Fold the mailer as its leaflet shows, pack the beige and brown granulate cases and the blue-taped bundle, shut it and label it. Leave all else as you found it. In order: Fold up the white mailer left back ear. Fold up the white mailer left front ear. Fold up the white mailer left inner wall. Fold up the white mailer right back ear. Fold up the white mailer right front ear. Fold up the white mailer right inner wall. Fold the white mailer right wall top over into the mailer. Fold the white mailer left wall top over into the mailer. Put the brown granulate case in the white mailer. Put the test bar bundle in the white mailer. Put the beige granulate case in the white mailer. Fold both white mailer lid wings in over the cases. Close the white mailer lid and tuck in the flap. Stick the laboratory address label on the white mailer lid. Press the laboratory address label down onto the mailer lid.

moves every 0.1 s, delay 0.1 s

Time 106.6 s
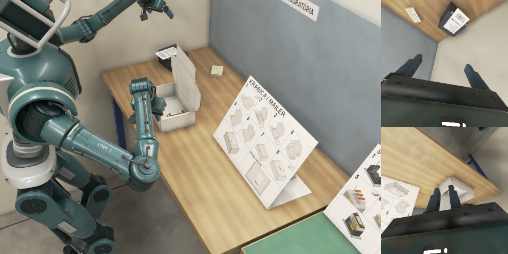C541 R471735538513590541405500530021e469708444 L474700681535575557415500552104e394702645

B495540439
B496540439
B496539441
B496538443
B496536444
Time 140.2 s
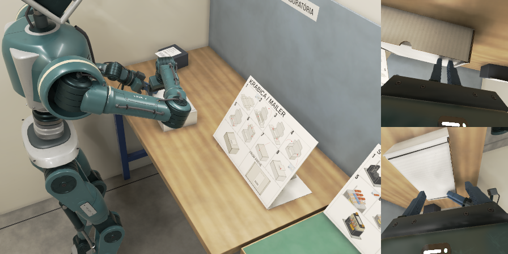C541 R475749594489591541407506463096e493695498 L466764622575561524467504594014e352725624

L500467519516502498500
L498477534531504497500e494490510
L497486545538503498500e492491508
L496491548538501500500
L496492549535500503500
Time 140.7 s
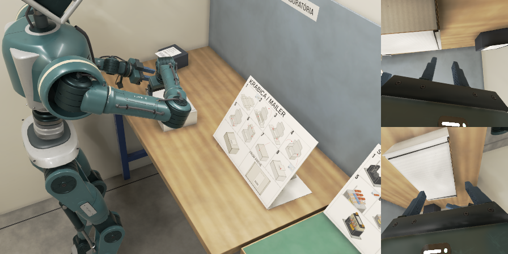C541 R475749594489591541407506463096e493695498 L465751637578545544471464589038e350721629

L496492549532499505500
L497493550530498508500
L497495550527497512500
L497499549523497517500
L496505549520497521500
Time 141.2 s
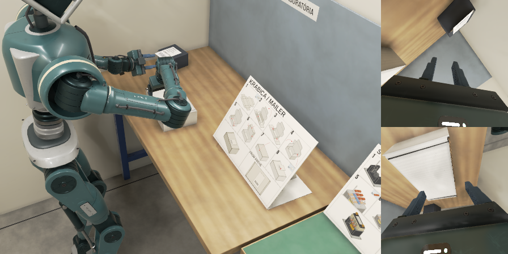C541 R475749594489591541407506463096e493695498 L463748663572526565480419555038e351718633

L496513547517499524500
L496519545515501526500
L497523544513503528500
L497523540511504528500
L498515524506502518500
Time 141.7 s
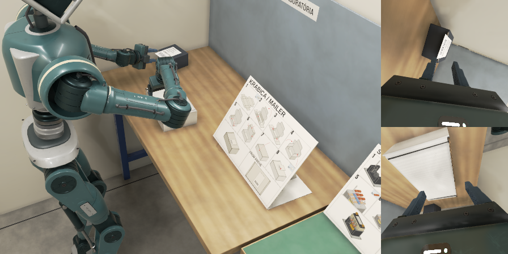C541 R475749594489591541407506463096e493695498 L461757688558536573523407528038e358711642

L499506508502501507500
L500501500
hold
L501500501
L506505507
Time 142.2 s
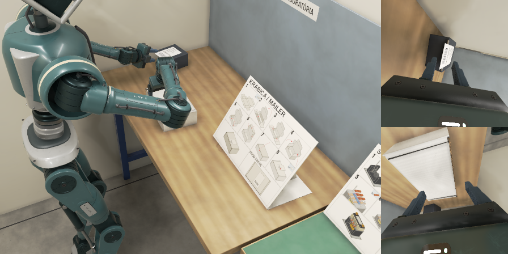C541 R475749594489591541407506463096e493695498 L461759692555540573534409525038e361710644

L512509515499500500500
L514511519
L513511518
L508507510
L503502503
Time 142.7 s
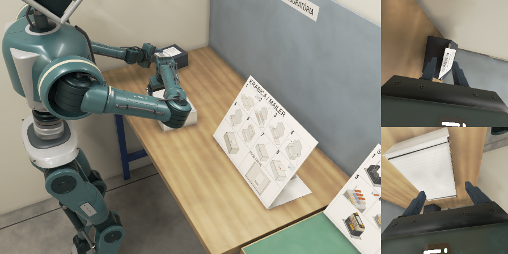C541 R475749594489591541407506463096e493695498 L467764700555541573534409526038e369713642

hold
hold
L500500500500500500462
hold
hold
hold
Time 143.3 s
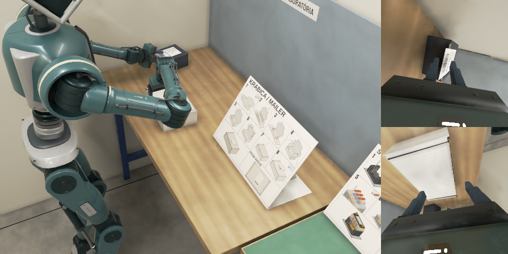C541 R475749594489591541407506463096e493695498 L467764700555541573534409526023e370713642

hold
hold
hold
hold
hold
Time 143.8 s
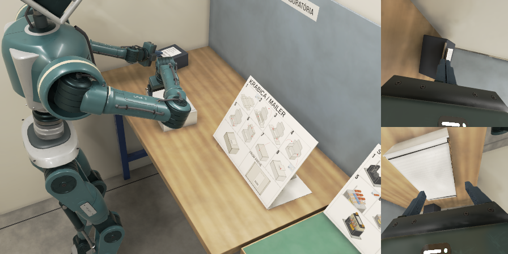C541 R475748594489591541407506463096e493695498 L467762700556539573532408524000e369713642

hold
R516497482 L491498493e490490507
R532494464 L483486488
R540491453e511488451 L477475483
R537491453e507488453 L481469482500500499500
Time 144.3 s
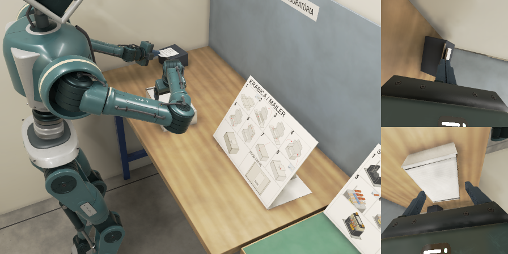C541 R484747585489591541407506463096e495694490 L463758697555540573533409525000e365709644

R538492454e504488454 L489469471505502492500
R538494455e500490456 L497467456511504484500
R538493454e498489460 L505468445514505480500
R538492454 L511472440514504480500
R538493454 L514480437512504483500
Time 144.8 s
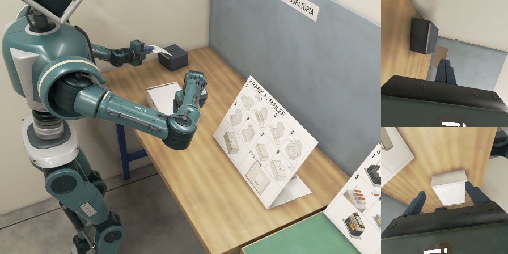C541 R504743560489590541407506463096e496687466 L460741676566516574513401509000e354707644

R538493455 L515488436510505487500
R538493454 L515496434507505491500e513529475
R535493458 L515502434505505495500e516527475
R522496473 L515505434502505499500e516525473
R508498491 L514507435499505504500e516523472
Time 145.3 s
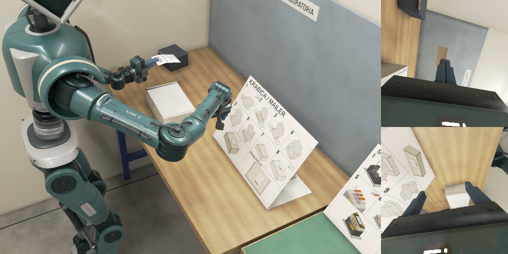C541 R523739537489590541407506463096e493683450 L468738641573494569497400495000e359723630

L514507436496505508500e516521471
L515507435494505511500e518520469
L515507435492505513500e521519467
L513507440491505513500e521516467
L508504462494503509500
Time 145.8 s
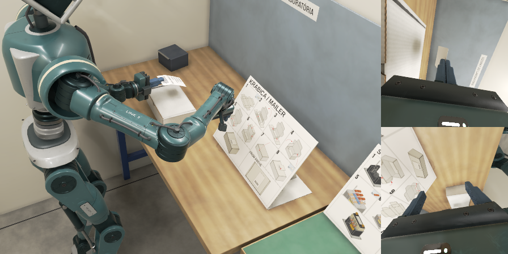C541 R524739537489591541407506462096e493682449 L476742607577514562514401505000e368734614

L503501486
hold
hold
hold
hold
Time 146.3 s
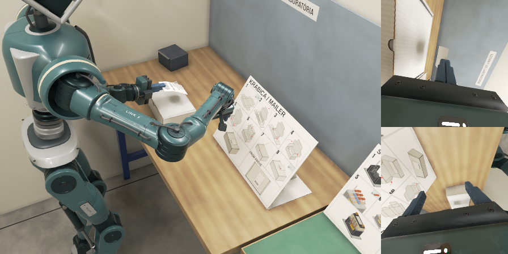C541 R524739537489591541407506462096e493682449 L477742600577520560519402508000e372737608

L500501501
L499501501
hold
hold
hold
L500511500498500504500
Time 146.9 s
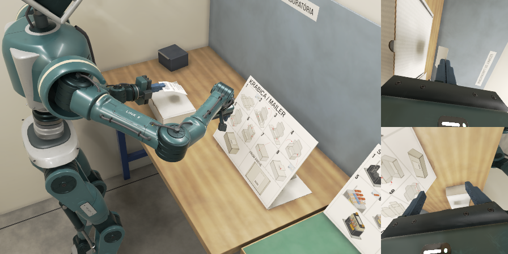C541 R524739537489591541407506463096e493682449 L477742601577520560519402508000e372737608

L500523499497500507500
L498528498496500509500
L496528497496500510500
L494527497496500510500
L494525497496500509500
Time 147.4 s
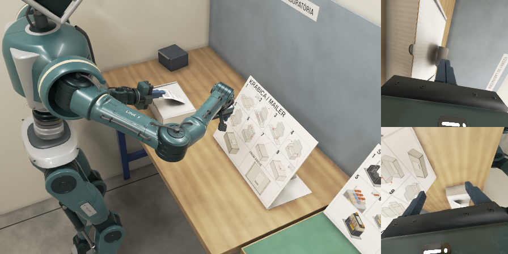C541 R524739537489591541407506463096e493682449 L476753600574533559531406513000e371737607

L496516498
hold
hold
hold
hold
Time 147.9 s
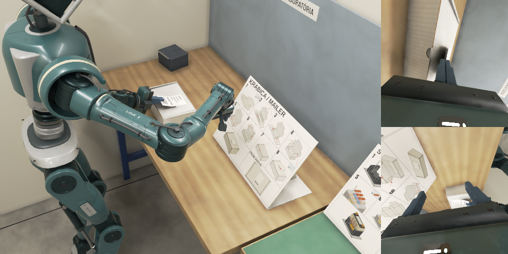C541 R524739537489591541407506463096e493682449 L475760599571541557538409516000e371738606

hold
hold
L500499500
hold
hold
hold
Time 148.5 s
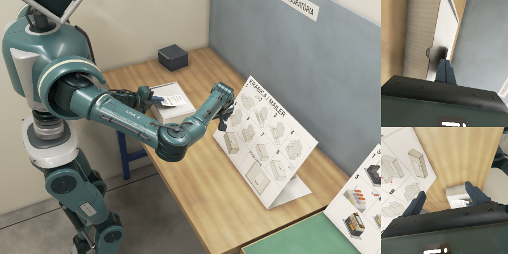C541 R524739537489591541407506463096e493682449 L475760599571540557538409517000e371738606

L500500500500500501514
hold
hold
hold
L500499499
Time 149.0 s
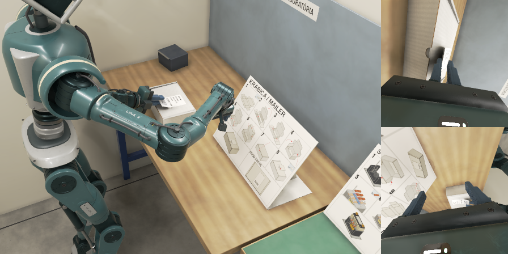C541 R524739537489591541407506463096e493682449 L475760599571541557539409517014e371738606

L499497499
L494496497
L485497494
L479495491e486499501
L478488491e486498502
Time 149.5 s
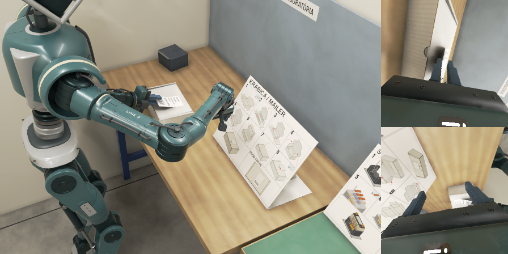C541 R524739537489591541407506463096e493682449 L471758598571541557539410517014e369738605

L483487493e490498501
L492492497
hold
hold
hold
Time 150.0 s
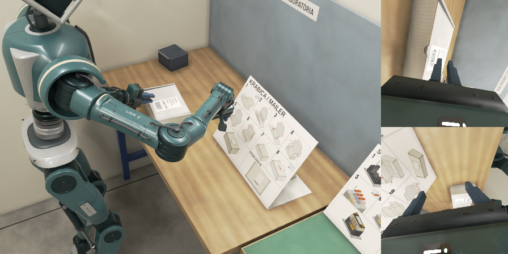C541 R524739537489591541407506463096e493682449 L465754595571541557539410517014e364737606

L508500502491500507500
L515502505483501514500
L520507506479502517500
L520514505480502517500
L513520502487501511500
